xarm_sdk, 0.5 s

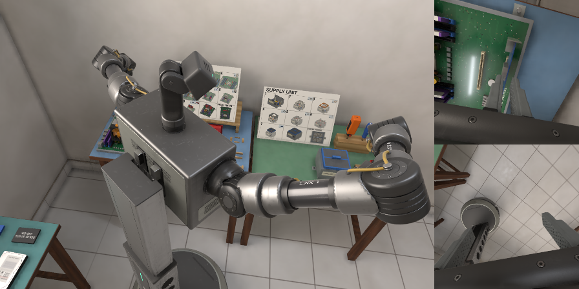R 400 -489 1321, 0 0 -100, 0 -100 0, 110. L 308 781 958, -1 0 -100, 78 63 0, 13. Base. Camera -340 -548 2129, 50 47 -73, 72 -69 4
right.set_servo_cartesian([400.4, -489.3, 1320.7, -179.8, 0.1, 0.1])
right.set_gripper_position(850)
left.set_servo_cartesian([307.7, 781.5, 958.3, -179.9, -0.4, 128.7])
left.set_gripper_position(97)
base.move(0.0, 0.0, 0.0)

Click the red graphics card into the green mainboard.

right.set_servo_cartesian([400.3, -490.0, 1320.4, -179.8, 0.1, 0.1])
left.set_servo_cartesian([365.3, 672.7, 984.3, -179.8, -0.3, 128.6])
left.set_gripper_position(290)
base.move(0.0, 0.1, 0.0)
